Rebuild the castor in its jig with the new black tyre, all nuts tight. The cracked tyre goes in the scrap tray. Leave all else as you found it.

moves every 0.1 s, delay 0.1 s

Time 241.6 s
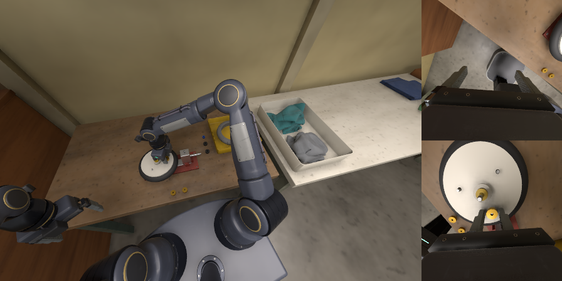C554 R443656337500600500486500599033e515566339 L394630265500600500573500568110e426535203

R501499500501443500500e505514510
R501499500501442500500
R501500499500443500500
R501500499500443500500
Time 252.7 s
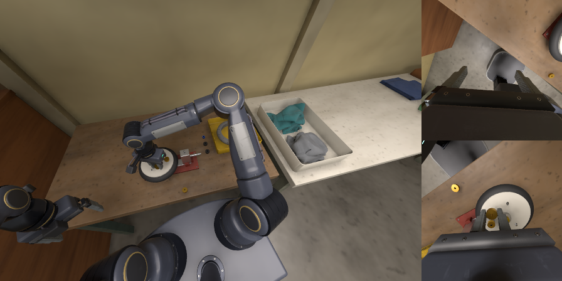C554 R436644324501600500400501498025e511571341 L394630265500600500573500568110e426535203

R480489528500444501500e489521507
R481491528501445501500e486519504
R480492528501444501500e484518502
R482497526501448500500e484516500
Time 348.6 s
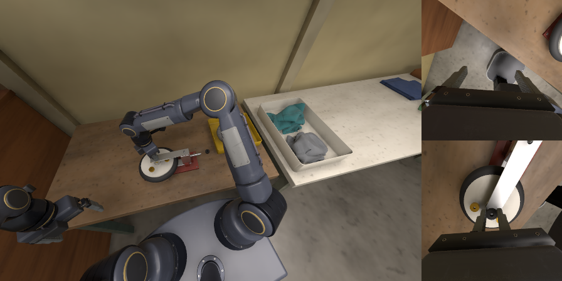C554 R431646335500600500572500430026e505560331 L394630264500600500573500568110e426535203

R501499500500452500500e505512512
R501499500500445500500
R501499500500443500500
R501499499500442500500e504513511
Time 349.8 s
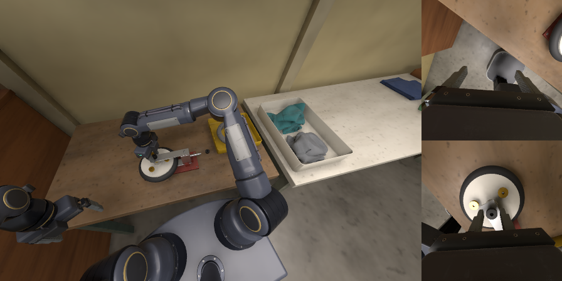C554 R431646334500600500493500600036e508576343 L394630265500600500573500568110e426535203

R501499500501443500500e500513506
R501499499500442500500
R501500499500442500500
R501499500500442500500e500512505
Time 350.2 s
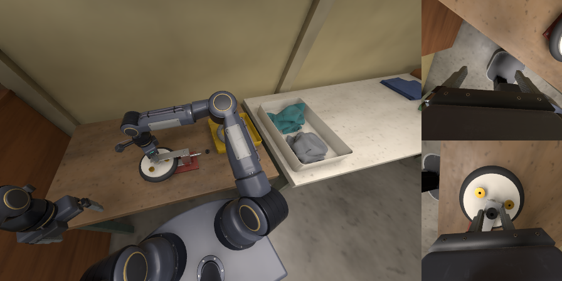C554 R431646334500600500422500562036e509580345 L394630264500600500573500568110e426535203

R501499499500442500500
R501500500500442500500
R501500499500442501500e500510504
R501499499500443501500
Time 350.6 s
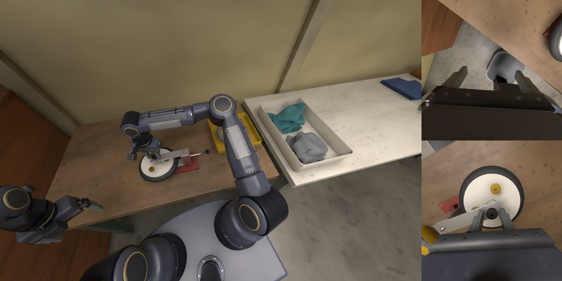C554 R431647335500600500401500484036e509585347 L394630264500600500573500568110e426535203

R501499500500442500500e500510503
R501499500501443500500
R501500500500445500500e500511503
R502499499500466500500
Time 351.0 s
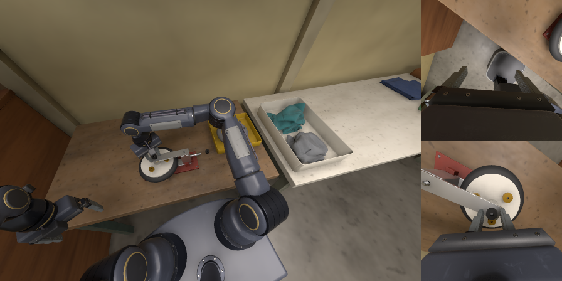C554 R431646334500600500438500422036e508587347 L394630264500600500573500568110e426535203

hold
R501499499
R500499500500500500500
hold
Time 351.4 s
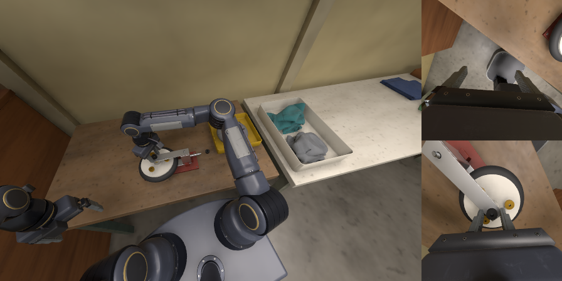C554 R431646334500600500464500407036e508589348 L394630264500600500573500568110e426535203

hold
hold
R502499499500501501464
R502499499500503501500
R501499499500508500500
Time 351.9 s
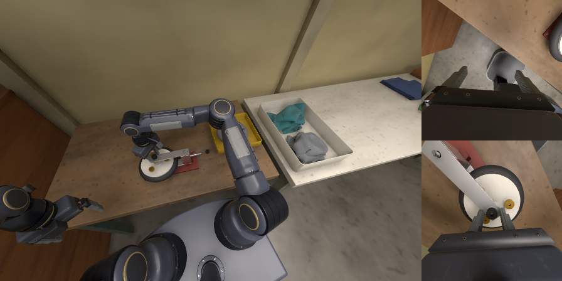C554 R431646334500600500464500407036e509589348 L394630264500600500573500568110e426535203

R501500499500516500500
R501500500500532500500e500496499
R501499500500548500500
R501499500500556500500e500493498
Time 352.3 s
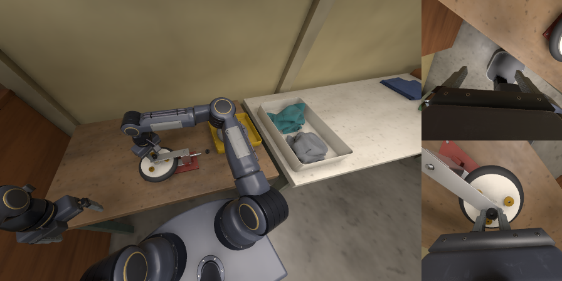C554 R431646334500600500441500419025e509588348 L394630265500600500573500568110e426535203

R501499500500557500500
R501499500500557500500e500492497
R501499500500558500500
R501499500500557500500
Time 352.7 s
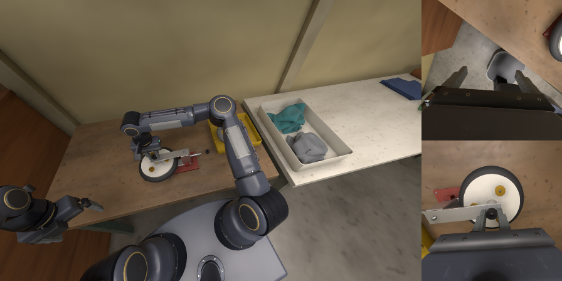C554 R431646334500600500400500499025e509583346 L394630264500600500573500568110e426535203

R502500500500557500500e500490496
R502499500500558500500
R502499500500558500500e499491496
R502499500500558500500
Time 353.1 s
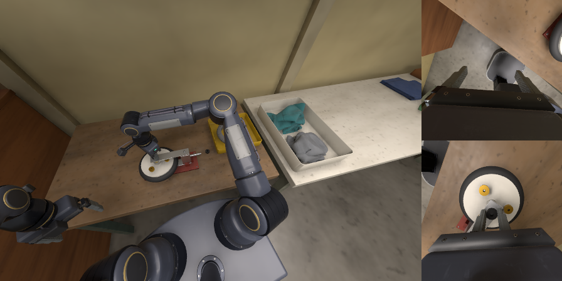C554 R431646334500600500425500566025e509579344 L394630265500600500573500568110e426535203

R502499500500557500500
R502499500500557500500e499489494
R502499500500557500500
R502499499500557500500e498490494
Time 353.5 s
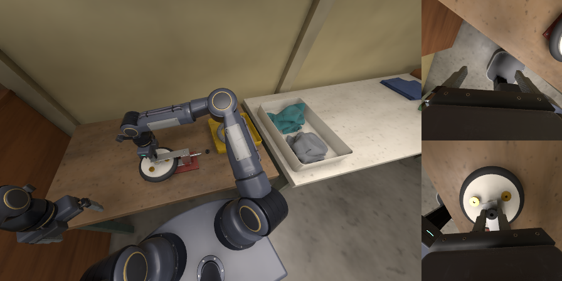C554 R431646335500600500510500599025e508573341 L394630265500600500573500568110e426535203

R502499499500556500500
R502499499500557500500
R502500499500557500500e498489492
R502500499500558500500
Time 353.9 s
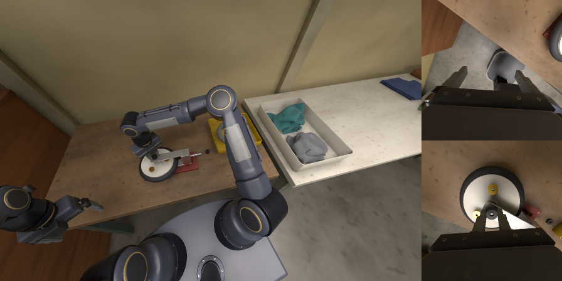C554 R431647335500600500573500568025e507569339 L394630264500600500573500568110e426535203

R502500499500558500500
R502499499500558500500e498489491
R502499499500558500500
R501499499500558501500
